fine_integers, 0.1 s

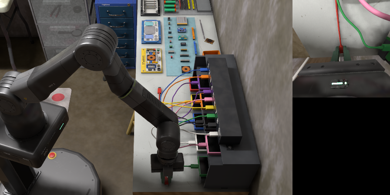R 639 -30 14, 5 -13 -99, 93 36 0, 12. Camera 757 -610 1158, -21 62 -76, 95 32 0
63895,-2965,1400,17068,24936,-1162,1222

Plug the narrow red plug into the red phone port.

63535,-3104,2202,16961,25016,-1169,0
